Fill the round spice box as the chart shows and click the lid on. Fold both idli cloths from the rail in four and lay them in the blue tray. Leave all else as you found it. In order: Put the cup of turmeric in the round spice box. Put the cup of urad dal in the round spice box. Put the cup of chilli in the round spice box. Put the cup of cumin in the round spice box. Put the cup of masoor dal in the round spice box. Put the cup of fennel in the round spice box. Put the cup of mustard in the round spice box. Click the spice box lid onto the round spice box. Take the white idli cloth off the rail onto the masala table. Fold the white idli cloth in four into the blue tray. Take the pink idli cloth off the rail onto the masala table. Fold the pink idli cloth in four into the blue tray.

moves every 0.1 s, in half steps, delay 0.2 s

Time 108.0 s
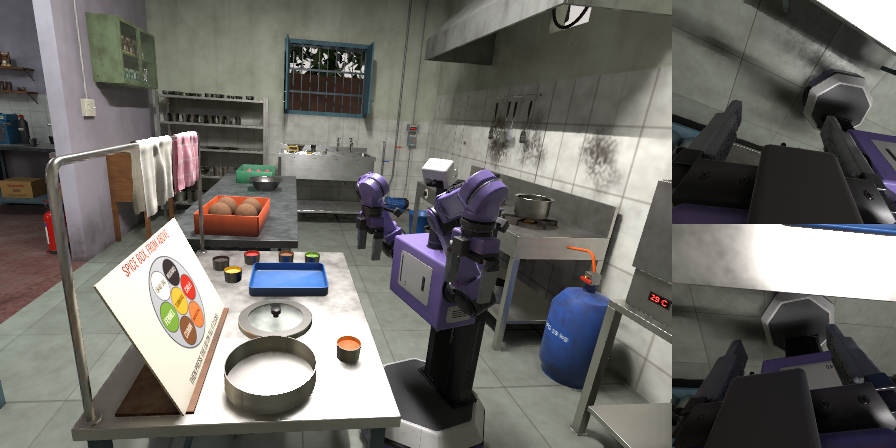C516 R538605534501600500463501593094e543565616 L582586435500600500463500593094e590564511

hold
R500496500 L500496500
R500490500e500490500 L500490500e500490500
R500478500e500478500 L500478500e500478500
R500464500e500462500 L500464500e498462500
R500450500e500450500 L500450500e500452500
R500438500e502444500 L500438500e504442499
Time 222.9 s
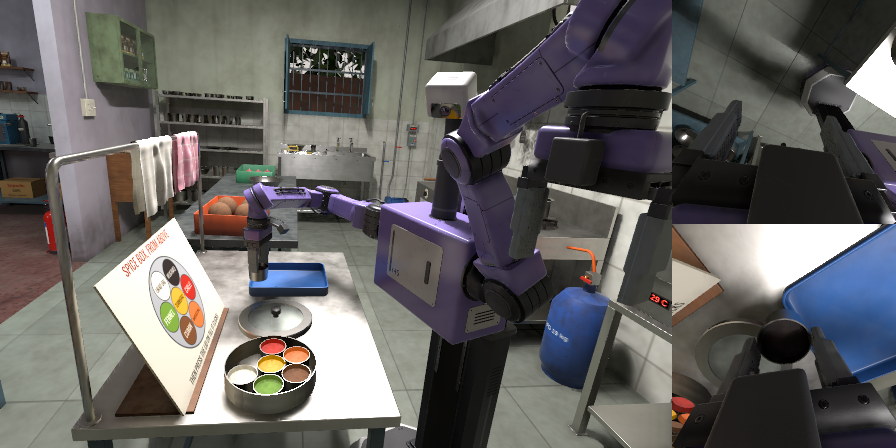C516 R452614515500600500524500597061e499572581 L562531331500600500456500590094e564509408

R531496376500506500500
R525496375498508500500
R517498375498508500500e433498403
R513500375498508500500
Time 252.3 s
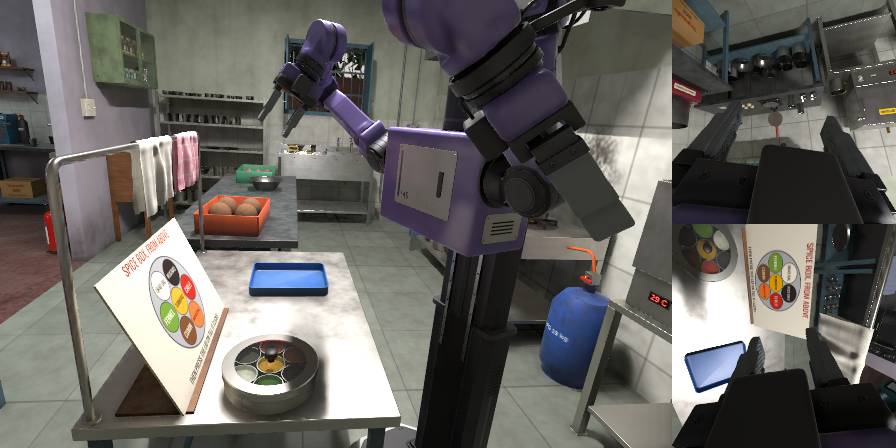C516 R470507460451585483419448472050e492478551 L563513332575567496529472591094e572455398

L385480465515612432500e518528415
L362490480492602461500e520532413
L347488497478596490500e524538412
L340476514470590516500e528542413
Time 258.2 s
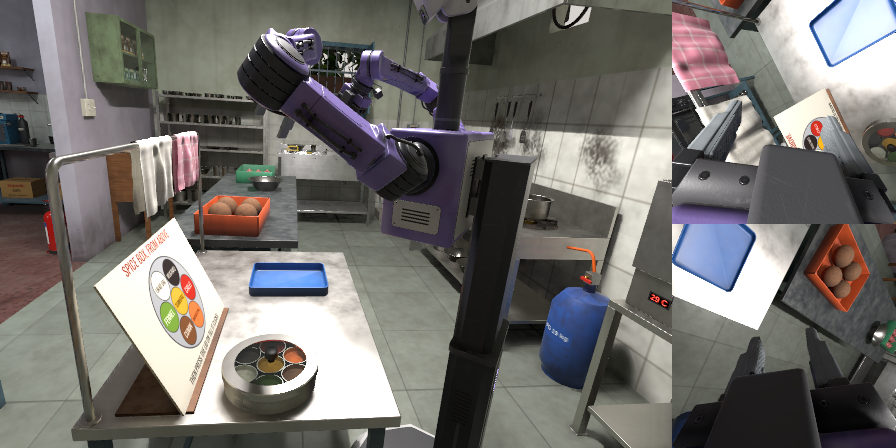C516 R511507568460585534435448555050e601478595 L462507511460585534565552445094e477483412

B502500415
B502500418
B502500420
B502500424
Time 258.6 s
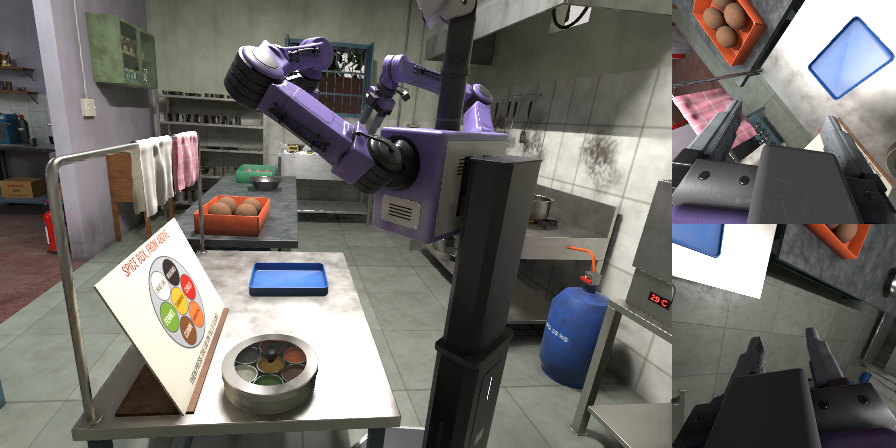C516 R535507584470585542451448570050e629478588 L474507541470585543549552430094e464483441

B501500428
B501500433
R500500498 B501500437
R498500498 B502500443
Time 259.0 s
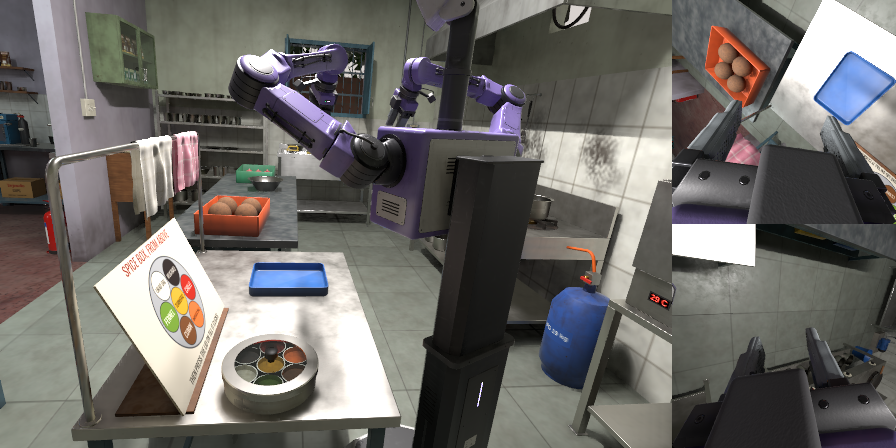C516 R556507591478585547465448578050e652478576 L488507561478585548535552422094e459483468

L498500498 B501500448
B501500454
B501500459
B501500465
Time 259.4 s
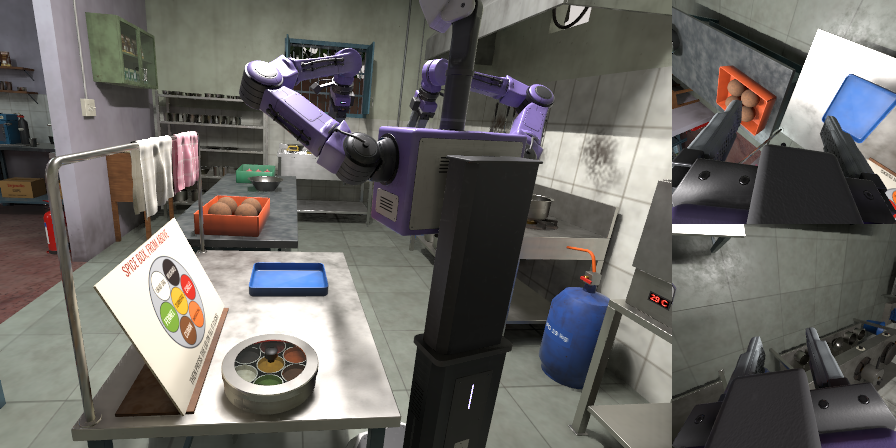C516 R578507595488585551480448583050e667478563 L505507578488585551520552417094e459483489

B501500471
L498500498 B500500478
B500500485
R496498499 B500500491
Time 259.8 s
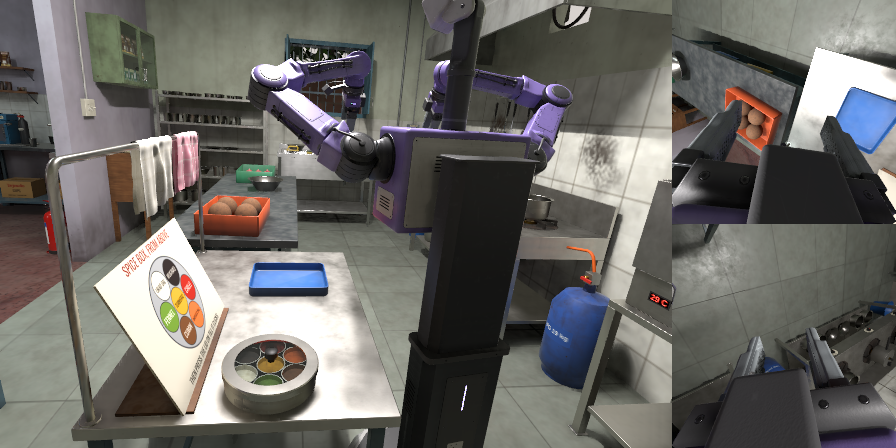C516 R590507595493585552489448585050e675478555 L516507585493585552511552415094e461483502

R496498499 B503500496
B511500500
B524500501
B538500500
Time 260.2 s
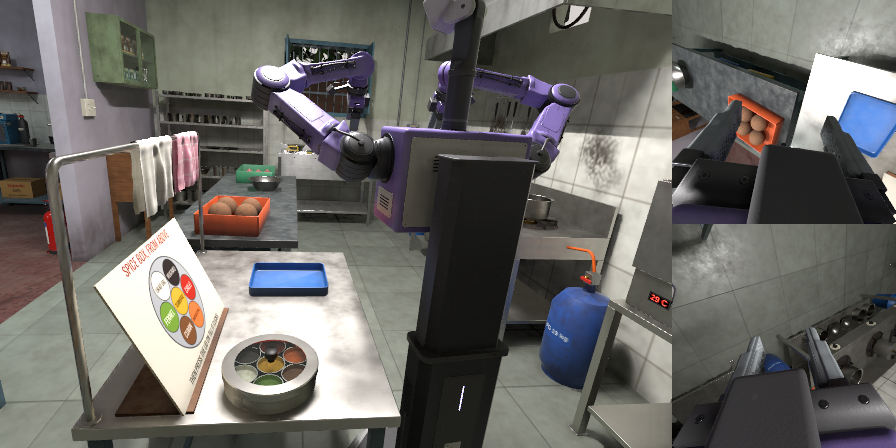C516 R594507594495585552492448585050e677478552 L519507587495585552508552415094e461483506

B550500499
L497506515 B559500500
B564500500
B566500500
